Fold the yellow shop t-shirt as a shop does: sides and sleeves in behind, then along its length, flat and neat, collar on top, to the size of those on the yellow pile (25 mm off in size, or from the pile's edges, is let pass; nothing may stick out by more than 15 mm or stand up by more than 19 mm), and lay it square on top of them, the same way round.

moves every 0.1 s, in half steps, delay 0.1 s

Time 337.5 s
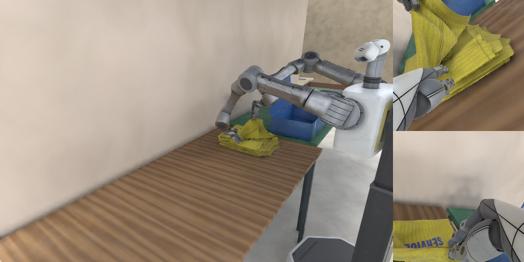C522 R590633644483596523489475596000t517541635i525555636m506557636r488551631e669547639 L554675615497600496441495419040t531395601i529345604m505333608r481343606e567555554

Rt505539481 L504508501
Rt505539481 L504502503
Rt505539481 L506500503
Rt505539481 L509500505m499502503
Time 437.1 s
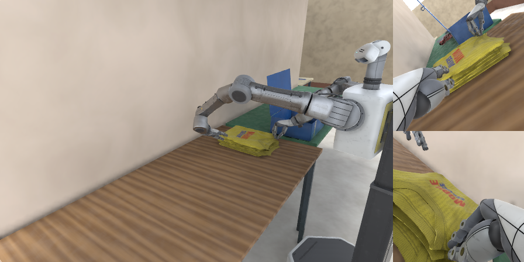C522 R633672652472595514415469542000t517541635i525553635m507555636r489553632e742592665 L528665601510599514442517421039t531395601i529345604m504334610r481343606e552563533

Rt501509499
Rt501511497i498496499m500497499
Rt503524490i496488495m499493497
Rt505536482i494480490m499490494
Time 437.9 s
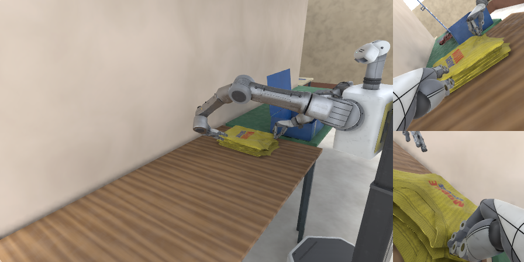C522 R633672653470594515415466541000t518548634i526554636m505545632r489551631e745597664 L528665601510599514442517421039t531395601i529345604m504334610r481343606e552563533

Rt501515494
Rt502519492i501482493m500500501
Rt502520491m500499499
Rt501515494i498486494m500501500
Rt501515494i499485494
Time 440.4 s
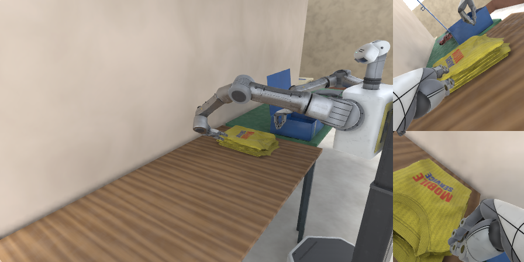C522 R638655653499600501422499563000t518549633i526558637m506549633r489555631e737578666 L528665601510599514442517421039t531395601i529345604m504334610r481343606e552563533

R506494501497502495500
R504496501498500498500t500499499
R502498498t500500499m500502501
Rm501500500
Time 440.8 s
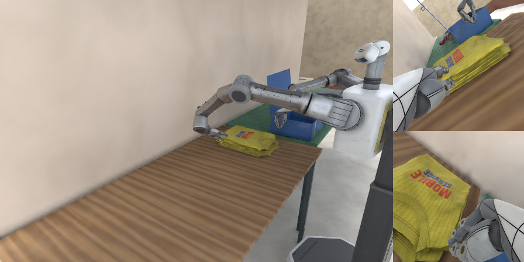C522 R639653653502600498424503564000t518547633i526557636m505554635r489555631e737576666 L528665601510599514442517421039t531395601i529345604m504334610r481343606e552563533

Ri500498499
R502502500
R504506503498502498500
R505512505497504495500m500499499
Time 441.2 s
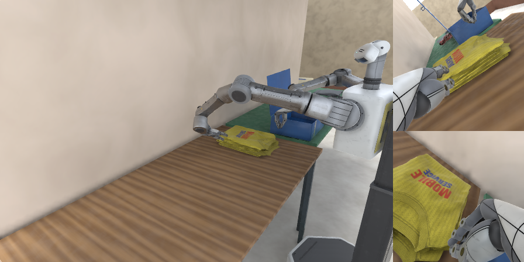C522 R639654654503600498424503564000t518546633i526556636m506555635r489555631e737576666 L528665601510599514442517421039t531395601i529345604m504334610r481343606e552563533

R507518507497504495500
R509522509495504495500
R509524509493506493500
R507526507495506493500
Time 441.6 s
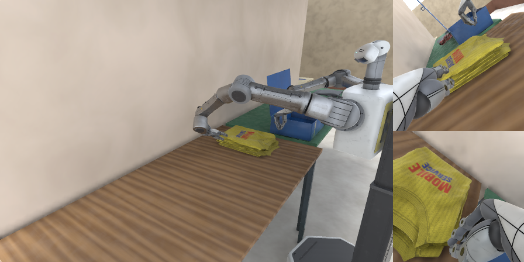C522 R640658655506600494426508566000t518546633i526556636m506554635r489555631e736578666 L528665601510599514442517421039t531395601i529345604m504334610r481343606e552563533

R503528507495506495500
R503528505495506495500
R504526503495506493500t500502500
R502526500
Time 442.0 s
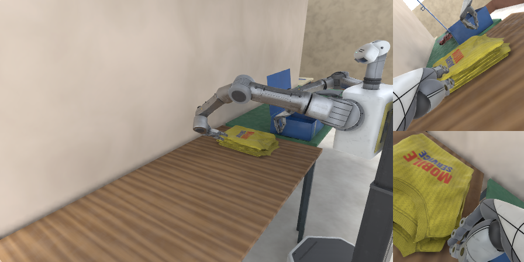C522 R641663657510599490429514569000t518546633i526556636m506554635r489555631e735581666 L528665601510599514442517421039t531395601i529345604m504334610r481343606e552562533

R502526500
R502522498500500500500
R500514498
R500512498
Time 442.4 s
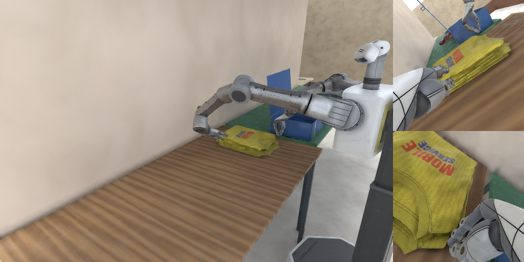C522 R641669657512598488431517570000t518546633i526557636m506554635r489555631e733584666 L528665601510599514442517421039t531395601i529345604m504334610r481343606e552562533

R502512498t500502499i499497499
R502510498
R502508498
R502506498
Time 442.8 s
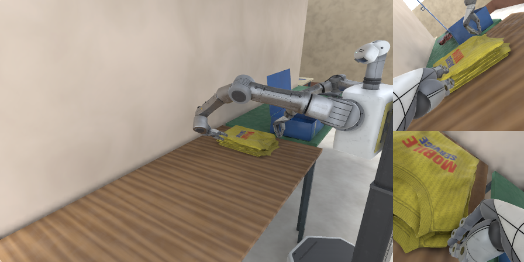C522 R641672657513598488431518570000t518546633i526556636m506554635r489555631e732586666 L528665601510599514442517421039t531395601i529345604m504334610r481343606e552562533

R500506498
hold
hold
hold
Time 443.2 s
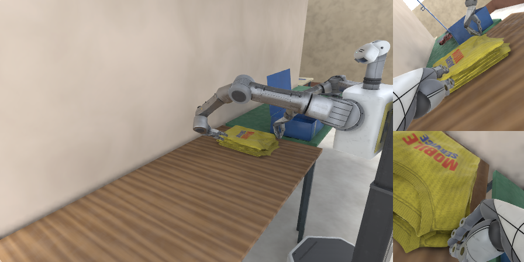C522 R641674657512598488431517570000t518546633i526556636m506554635r489555631e732587666 L528665601510599514442517421039t531395601i529345604m504334610r481343606e552562533

R502492500
R504488501
R501486504
R499488510
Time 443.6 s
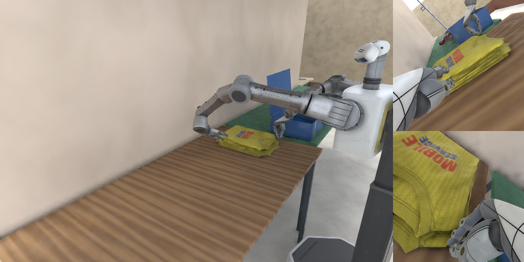C522 R641673657512598488431517570000t518546633i526556636m506554635r489555631e732586666 L528665601510599514442517421039t531395601i529345604m504334610r481343606e552562533

R496494514
R494498513
R495502509
R497504506
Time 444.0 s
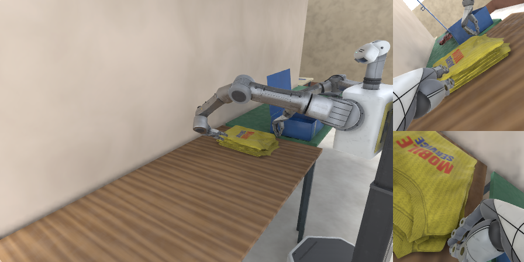C522 R640672660512598488431517570000t518546633i526556636m506554635r489555631e732586666 L528665601510599514442517421039t531395601i529345604m504334610r481343606e552562533

R502506502
R502506500
R502506498
R500504498
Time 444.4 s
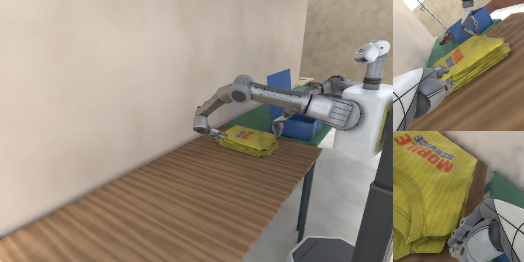C522 R640673661512598488431517570000t518546633i526556636m506554635r489555631e732587666 L528664601510599514442517421039t531395601i529345604m504334610r481343606e552562533

hold
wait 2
R502500498
R502502498
R502504498i499498500
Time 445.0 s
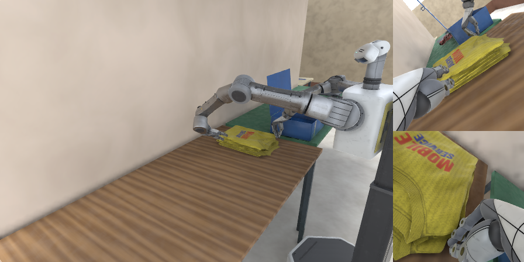C522 R640674661512598488431517570000t518546633i526556636m506554635r489555631e732587666 L528664601510599514442517421039t531395601i529345604m504334610r481343606e552562533

hold
hold
hold
R500502498
R501502496i500501500
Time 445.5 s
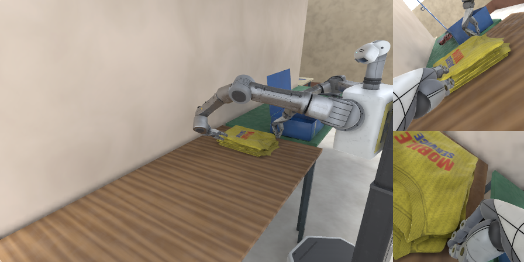C522 R640674661512598488431517570000t518545633i525554636m506554635r489555631e732587666 L528664601510599514442517421039t531395601i529345604m504334610r481343606e552563533

R503502496t501503499
R505500495
R505500495
R505500493
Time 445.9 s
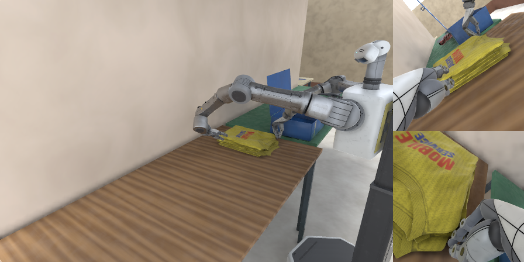C522 R641675660512598488431517570000t518545633i526556636m506554635r489555631e732588666 L528665601510599514442517421039t531395601i529345604m504334610r481343606e552563533

R507498493
R507498495
R505498497
hold
